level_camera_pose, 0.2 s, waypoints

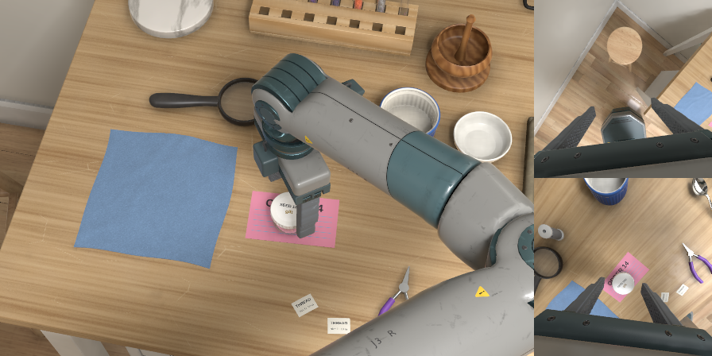R 8 1045 533, 0 100 0, 40 0 -92, 84. L -605 807 492, 0 100 0, 83 0 55, 128. Camera 1102, -2 88 48, 100 2 0
R502761383500600500540500408084 L349702373500600500583500555128

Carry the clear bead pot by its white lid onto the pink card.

R502747383500600500540500408084
